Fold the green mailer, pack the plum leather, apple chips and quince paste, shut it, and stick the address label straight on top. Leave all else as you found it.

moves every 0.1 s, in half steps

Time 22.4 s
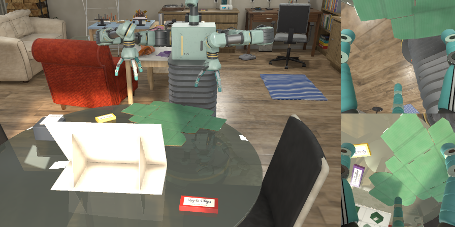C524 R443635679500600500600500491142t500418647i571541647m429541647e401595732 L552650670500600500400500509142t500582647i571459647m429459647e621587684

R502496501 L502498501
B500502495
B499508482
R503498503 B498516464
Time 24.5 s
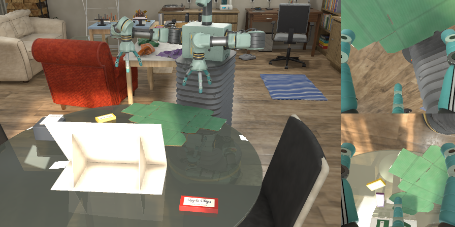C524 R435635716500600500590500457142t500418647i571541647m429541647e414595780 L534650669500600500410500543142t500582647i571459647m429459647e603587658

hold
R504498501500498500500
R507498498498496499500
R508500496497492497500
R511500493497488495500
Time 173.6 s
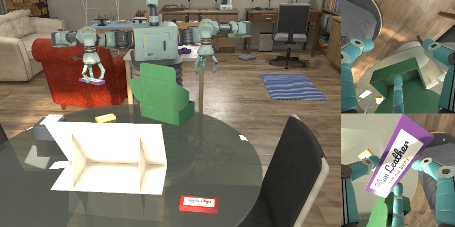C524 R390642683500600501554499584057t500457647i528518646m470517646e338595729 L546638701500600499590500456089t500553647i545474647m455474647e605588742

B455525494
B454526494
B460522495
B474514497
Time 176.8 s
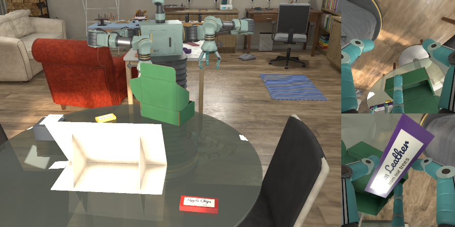C524 R464655688500600501555500584057t500457647i528518646m470517646e396591705 L553637723499600498589500454089t500553647i545474647m455474647e612588761

R604496425
R604496425498498499500
R602498426
R598502428
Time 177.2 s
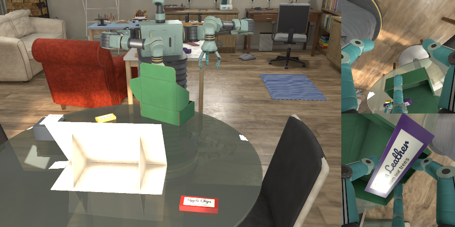C524 R481655675500600501554499584057t500457647i528518646m470517646e416592700 L553637723499600498589500454089t500553647i545474647m455474647e612588761

R582524438
R561548452
R533572470497500500500
R510586485
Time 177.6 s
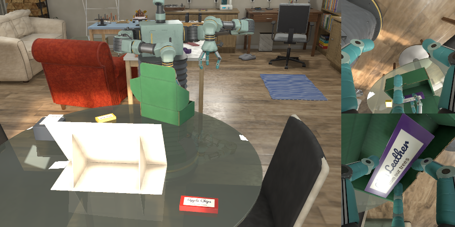C524 R493662666500600501554499584057t500457647i528518646m470517646e431599699 L553637723499600498589500454089t500553647i545474647m455474647e612588761

R498592493
R494592498
R496584499
R496572499
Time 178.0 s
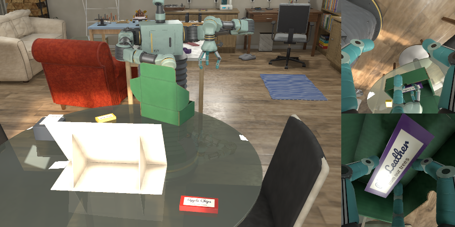C524 R493675665500600500554500584057t500457647i528518646m470517646e432609698 L553637723499600498589500454089t500553647i545474647m455474647e612588761

R497556500
R497540500t500511498i497494498m501495499
R497522503t500504500i499497500m500498500
Rt500499500i501500500m499500500
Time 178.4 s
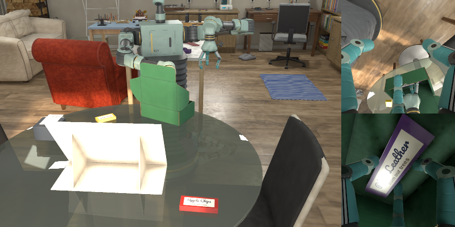C524 R493685665500600500554500584058t500457647i527518646m470517646e432615699 L553637723499600498589500454089t500553647i545474647m455474647e612588761

Rt500498500i502501500m498501500
Rt500497500i504501500m497501500
Rt500496500i505502500m496502500
Rt500489499i517508500m487507500
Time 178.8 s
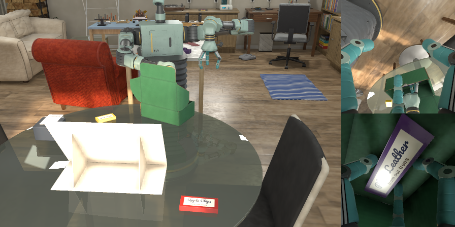C524 R493686665500600500554500584063t500454647i530519646m468519646e432615699 L553637723499600498589500454089t500553647i545474647m455474647e612588761

Rt500492499i514507500
Rt500497500i511505500
Rt500503500m496502500
hold
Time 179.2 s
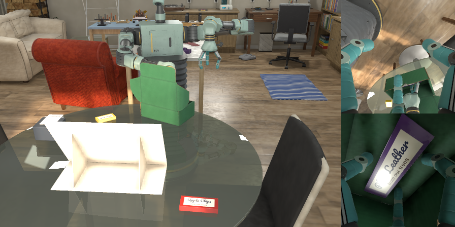C524 R493686665500600500554500584087t500447646i544526646m457525646e432615699 L553637723499600498589500454089t500553647i545474647m455474647e612588761

Rt500502500
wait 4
R496498502
R494498501
hold
hold
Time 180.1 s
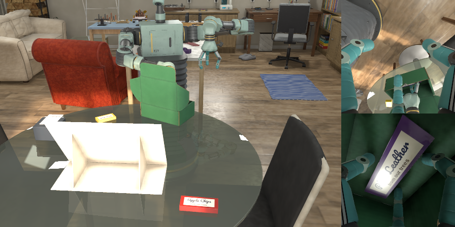C524 R493686665500600500554500584086t500449646i544526646m456525646e432615699 L553637723499600498589500454089t500553647i545474647m455474647e612588761

hold
R499466502
R500432503e503454497
R501392506e499426494
R501372508
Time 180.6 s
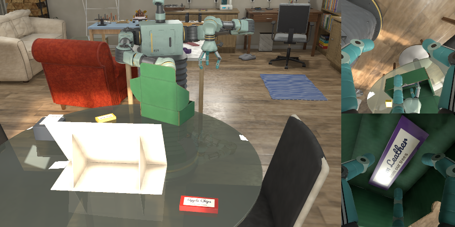C524 R493678665500600500554500584086t500449646i544526646m456525646e431609698 L553637723499600498589500454089t500553647i545474647m455474647e612588761

R499362514500498500500
R491364521500494500500
R461396541500484500500
R426436561500472500500t500497500i503501500m497502500
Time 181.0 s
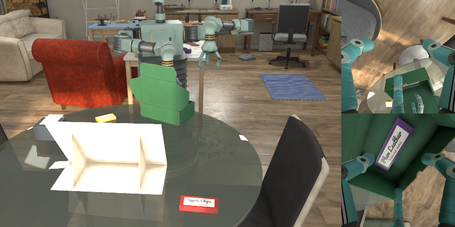C524 R493659667500600499552501585086t500449646i544526646m456525646e428595699 L553637723499600498589500454089t500553647i545474647m455474647e612588761

R397476578500462500500
R384494584503456500500
R382504587503454500500
R383506588503454500500
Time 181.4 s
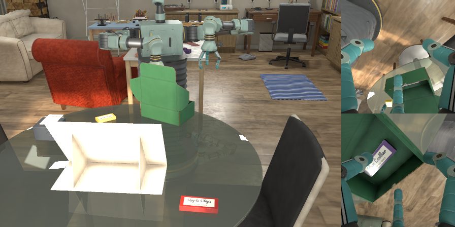C524 R475654680500600499531501595092t500446646i547527646m454527646e407593701 L553637723499600498589500454089t500553647i545474647m455474647e612588761

R383508588502454501500
R382508587502454501500
R380508583502452501500
R378506573502452501500
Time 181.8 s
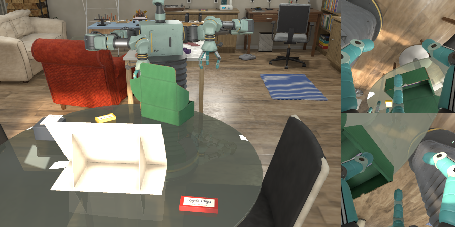C524 R456655694500600499505501600092t500446646i547527646m454527646e387596708 L553637723499600498589500454089t500553647i545474647m455474647e612588761

R372506545500452500500
R370506510500452500500
R379506465500458500500
R391506428502464501500
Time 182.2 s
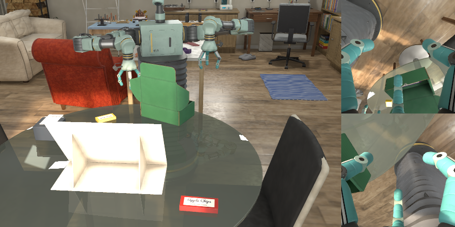C524 R435657698501600499478501598092t500446646i547527646m454527646e368601720 L553637723499600498589500454089t500553647i545474647m455474647e612588761

R407504400502470501500
R418504386502474501500
R425502381499476502500
R426502379499478502500
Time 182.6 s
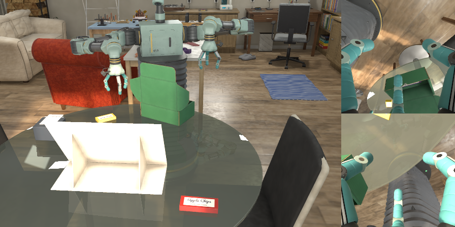C524 R421658680501600501463499593092t500446646i547527646m454527646e365605723 L553637723499600498589500454089t500553647i545474647m455474647e612588761

R427502381497478500500
R429506385499478502500
R441526402497480500500
R456548425499486502500
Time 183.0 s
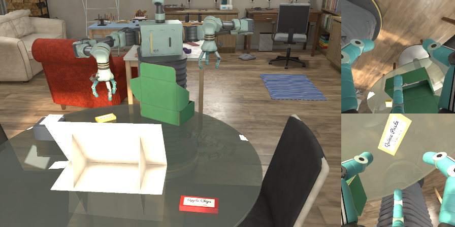C524 R410659663500600501453500588092t500446646i547527646m454527646e370609719 L553637723499600498589500454089t500553647i545474647m455474647e612588761

R476572457497492500500
R490578481
R498558496
hold
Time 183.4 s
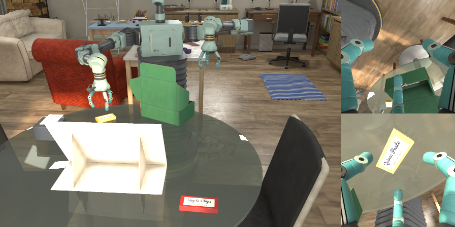C524 R406671655501600500449500586092t500446646i547527646m454527646e372616717 L553637723499600498589500454089t500553647i545474647m455474647e612588761

R502506501499500502500
hold
hold
hold
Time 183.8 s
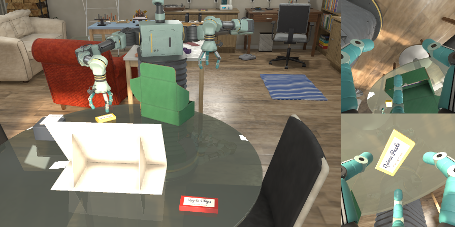C524 R406673655500600500449500586092t500446646i547527646m454527646e372617717 L553637723499600498589500454089t500553647i545474647m455474647e612588761

hold
hold
hold
R503496503
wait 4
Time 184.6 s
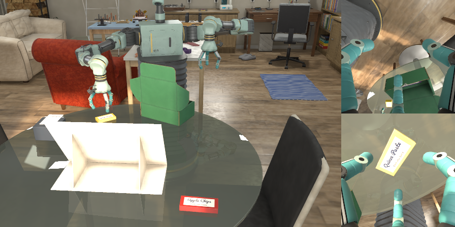C524 R406672655500600500449500586092t500446646i547527646m454527646e372617717 L553637723499600498589500454089t500553647i545474647m455474647e612588761

R497516503
R497536503
R497550503
R500548503500498500500
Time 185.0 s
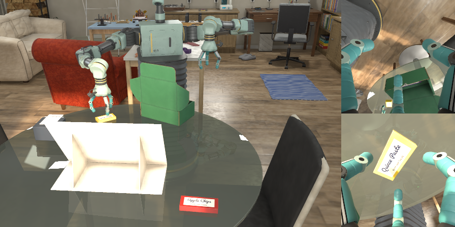C524 R406678655500600500449500586092t500446646i547527646m454527646e373619718 L553637723499600498589500454089t500553647i545474647m455474647e612588761

R500540503
R500534503
R500530503
R500528503
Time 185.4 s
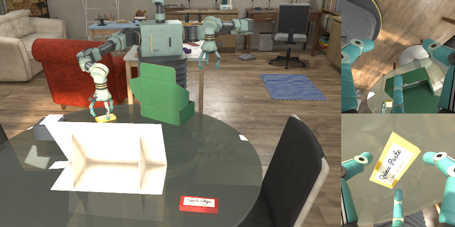C524 R406684655500600500448500585092t500446646i547527646m454527646e373623718 L553637723499600498589500454089t500553647i545474647m455474647e612588761

R500520503
hold
hold
Rt500505500i496498500m504497500
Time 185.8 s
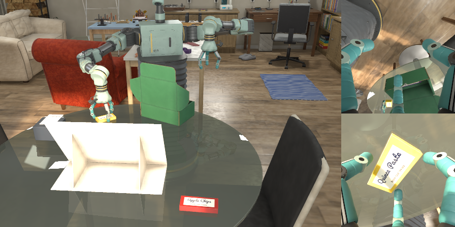C524 R406687655500600500448500585092t500446646i547527646m454527646e373625718 L553637723499600498589500454089t500553647i545474647m455474647e612588761

Ri495498500m505497500
Rt500505500i495498500
Rt500505500i495497500m505497500
Rt500505500i496497500m504497500
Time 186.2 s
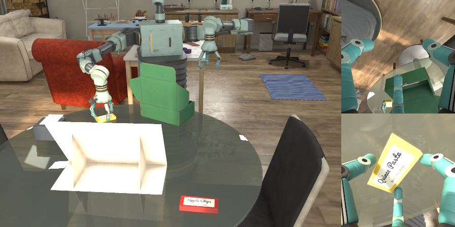C524 R406687655500600500448500585081t500452646i542525646m458524646e373625718 L553637723499600498589500454089t500553647i545474647m455474647e612588761

Rt500505500i496497500m504497500
Rt500505500i496497500m504498500
Rt500505500i496498500m504498500
Rt500499500i496498500m504498500
Rt500499500i496498500m499500500
Ri496497500
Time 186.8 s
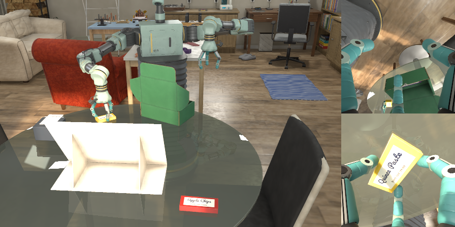C524 R406687655500600500448500585070t500456647i537522647m464522646e373625718 L553637723499600498589500454089t500553647i545474647m455474647e612588761

Ri496497500
Ri500499500m501499500
Rt500505499i496497499m506496499
Rt500510498i491494497m511493498
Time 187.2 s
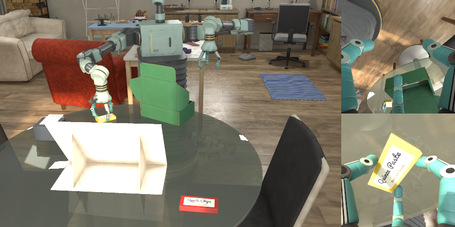C524 R406687655500600500448500585068t500455646i534520646m464521646e373625718 L553637723499600498589500454089t500553647i545474647m455474647e612588761

Rt500512498i488492497m513492497
Rm509493498
Rt500513498i492492498m507493499
Rt500514498i494491498m504493499
Rt500512498i495491498
Ri496490498m504492498
hold
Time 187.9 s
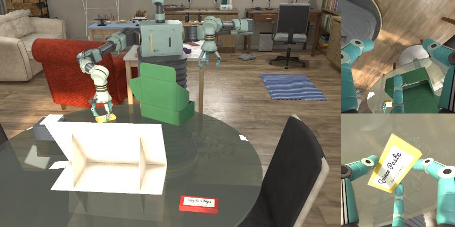C524 R406687655500600500448500585059t500457646i528519646m471519646e373625718 L553637723499600498589500454089t500553647i545474647m455474647e612588761

hold
R500472503i496490498m503492499
R500444503
R500404500
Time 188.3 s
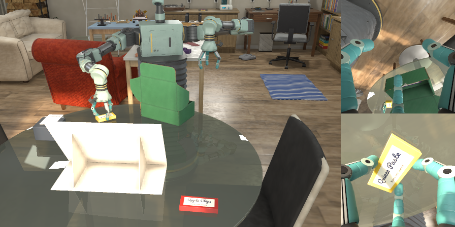C524 R406685655500600500448500585059t500456646i528518646m471519646e373623718 L553637723499600498589500454089t500553647i545474647m455474647e612588761

R502378504i497490498m502491499
R505364512500502500500
R515364526500504500500
R531388554500510500500
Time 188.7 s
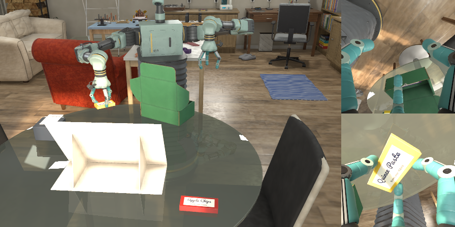C524 R406664657500600500449500586059t500456647i529518646m471518646e371612718 L553637723499600498589500454089t500553647i545474647m455474647e612588761

R549416582500514500500i498490498m501492498
R563454606500520500500
R571480618501522498500
R574498624501522498500
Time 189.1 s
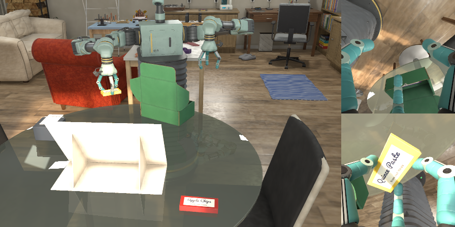C524 R415653671500600499457501590059t500456647i529517646m471518645e366605721 L553637723499600498589500454089t500553647i545474647m455474647e612588761

R576504625501522498500
R579506625503524500500
R584504618503526500500
R596504600501532498500i497491498m500491499
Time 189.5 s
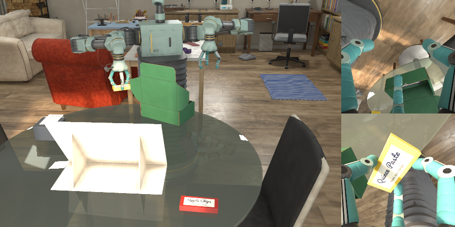C524 R428654691500600499469500595059t500456647i529517646m471518645e365602722 L553637723499600498589500454089t500553647i545474647m455474647e612588761

R608502573501536498500
R618502533501542498500
R622500494501544498500
R618498460500546500500
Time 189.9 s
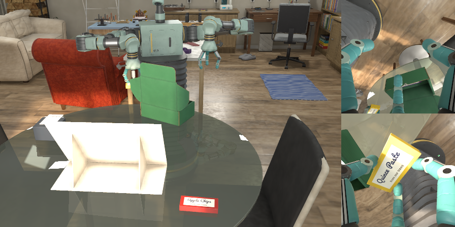C524 R446655699500600500491500600059t500455647i529517645m470517646e377598713 L553637723499600498589500454089t500553647i545474647m455474647e612588760

R612496439500544500500
R608496428500544500500
R605498426498542499500
R604498425498542499500
